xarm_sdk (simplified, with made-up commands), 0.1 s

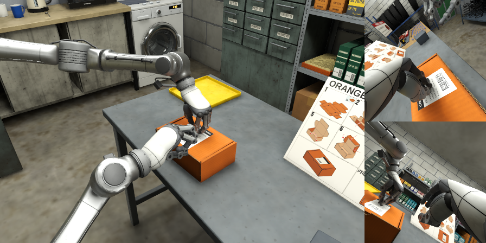R 637 -257 188, 77 17 -62, 60 13 79, 24, tips 15 30 134, 26 71 136, 7 71 135, -11 44 71. L 754 -100 97, 1 -1 -100, -23 97 -1, 0, tips 17 -43 132, 26 -53 135, 6 -53 134, -11 -45 65. Base. Camera 352 -799 667, 38 75 -55, 89 -46 -3
right.set_servo_cartesian([636.7, -256.9, 188.1, 128.1, -0.1, 102.1])
right.set_gripper_position(197)
right.move_thumb(15.3, 30.5, 134.0)
right.move_index(25.7, 70.7, 135.6)
right.move_middle(7.0, 70.6, 135.0)
right.move_ring(-10.9, 43.7, 71.4)
left.set_servo_cartesian([754.4, -100.5, 97.5, -179.4, 0.2, -166.6])
left.set_gripper_position(0)
left.move_thumb(17.5, -43.0, 132.1)
left.move_index(25.9, -53.0, 135.4)
left.move_middle(5.9, -52.6, 134.4)
left.move_ring(-10.8, -45.1, 65.1)
base.move(0.0, 0.0, 0.0)

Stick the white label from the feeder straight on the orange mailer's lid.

right.set_servo_cartesian([637.5, -256.9, 187.3, 128.1, -0.1, 101.9])
right.set_gripper_position(196)
right.move_thumb(15.1, 30.0, 134.2)
right.move_index(25.7, 70.7, 135.8)
right.move_middle(7.0, 70.7, 135.7)
right.move_ring(-10.9, 43.7, 71.5)
left.set_servo_cartesian([751.6, -98.8, 93.1, -180.0, 0.0, -166.7])
left.move_thumb(17.3, -43.5, 132.3)
left.move_index(26.6, -54.5, 135.6)
left.move_middle(5.9, -53.0, 134.1)
left.move_ring(-10.8, -45.0, 64.7)
